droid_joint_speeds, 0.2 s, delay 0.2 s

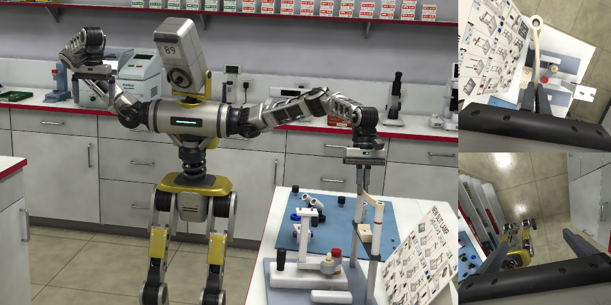R joints -5 132 43 103 -39 106 -140, 300 -270 483, 0 0 -100, 0 -100 0, 110. L joints -39 122 21 50 -54 75 -15, 479 606 318, 26 5 -96, 14 -99 -1, 5. Torso joints 416. Base. Camera 2011 453 846, -95 -15 -28, -16 99 4

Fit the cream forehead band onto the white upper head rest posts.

[0.02, -0.03, -0.01, 0.01, -0.01, 0.01, 0.00, 0.00, 0.11, 0.02, -0.02, 0.02, -0.02, 0.07, 0.02, 1.00, 0.000, 0.000, 0.000, 0.00]
